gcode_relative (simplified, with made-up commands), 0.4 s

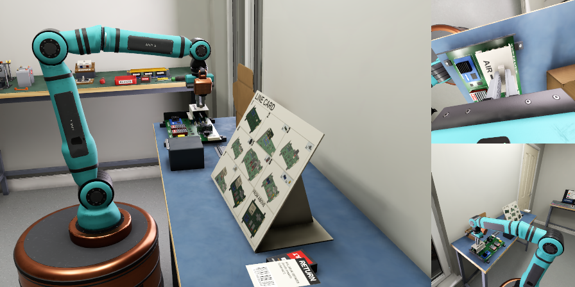R 494 155 959, 0 0 -100, 97 24 0, 11. Base. Camera 663 -1567 1422, -6 94 -35, 100 6 -2

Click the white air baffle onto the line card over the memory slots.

G91 G1 X0.0 Y0.1 Z-14.1 A0.0 B0.0 C0.0 S0.0
